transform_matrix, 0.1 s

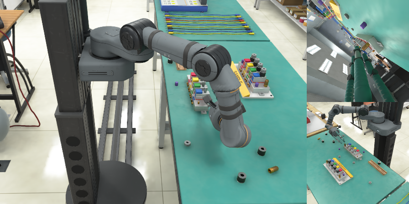R 469 -103 84, 1 98 -19, -1 -19 -98, 31. Base. Camera 165 -1079 759, 5 81 -58, 100 -5 3
matrix: 1.000 -0.005 0.010 0.469 -0.011 -0.193 0.981 -0.103 -0.003 -0.981 -0.193 0.084; gripper: 0.031
base: 0.000 0.000 0.000

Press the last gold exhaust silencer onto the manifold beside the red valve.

matrix: 0.999 0.045 0.005 0.486 0.011 -0.363 0.932 -0.140 0.044 -0.931 -0.363 0.085; gripper: 0.048
